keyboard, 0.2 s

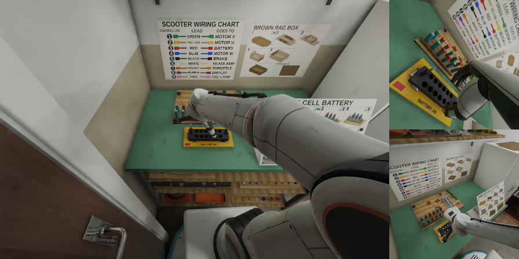R 90 551 503, 33 94 0, 0 0 100, 73, tips 22 19 177, 34 113 178, 9 114 178, -14 57 94, -30 55 84. Base. Camera 635, 0 75 66, 100 0 0

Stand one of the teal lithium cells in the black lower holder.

> r2 w10 j1 x18 thumb 0 11 0 index 0 -11 0 middle 0 -11 0
